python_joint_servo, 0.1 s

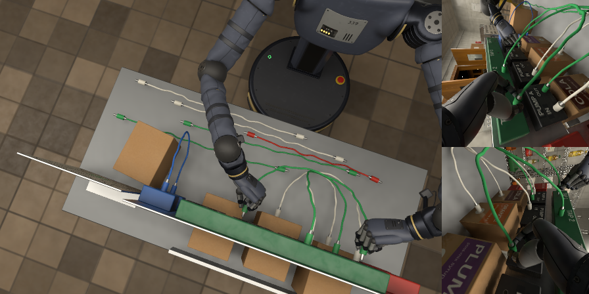R joints 60 20 -36 79 61 -66 -72, 714 -84 239, 70 1 -71, 0 100 0, 4, tips 16 34 123, 17 60 124, 6 45 62, -10 43 55, -22 42 50. L joints 77 39 -41 72 86 -72 -81, 711 241 358, 71 0 -71, -1 100 0, 5, tips 16 -33 124, 16 -61 125, 6 -45 62, -10 -43 55, -22 -42 50. Torso joints 608. Base. Camera 733 -136 1345, -15 -7 -99, -34 94 -2
right.servo_j([1.046, 0.351, -0.626, 1.377, 1.067, -1.150, -1.252])
right.gripper.move(0.004)
right.move_thumb(0.016, 0.034, 0.123)
right.move_index(0.017, 0.060, 0.124)
right.move_middle(0.006, 0.045, 0.062)
right.move_ring(-0.010, 0.043, 0.055)
right.move_little(-0.022, 0.042, 0.050)
left.servo_j([1.337, 0.678, -0.713, 1.261, 1.503, -1.261, -1.415])
left.gripper.move(0.005)
left.move_thumb(0.016, -0.033, 0.124)
left.move_index(0.016, -0.061, 0.125)
left.move_middle(0.006, -0.045, 0.062)
left.move_ring(-0.010, -0.043, 0.055)
left.move_little(-0.022, -0.042, 0.050)
torso.move(0.608)
base.move(0.000, 0.000, 0.000)

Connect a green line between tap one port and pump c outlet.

right.servo_j([1.043, 0.352, -0.625, 1.380, 1.070, -1.142, -1.267])
right.gripper.move(0.000)
right.move_thumb(0.020, 0.060, 0.112)
right.move_index(0.020, 0.035, 0.113)
right.move_middle(0.006, 0.044, 0.063)
right.move_ring(-0.010, 0.044, 0.055)
right.move_little(-0.022, 0.042, 0.051)
left.servo_j([1.351, 0.667, -0.719, 1.239, 1.507, -1.278, -1.419])
left.gripper.move(0.000)
left.move_thumb(0.017, -0.045, 0.121)
left.move_index(0.018, -0.050, 0.121)
left.move_ring(-0.011, -0.043, 0.056)
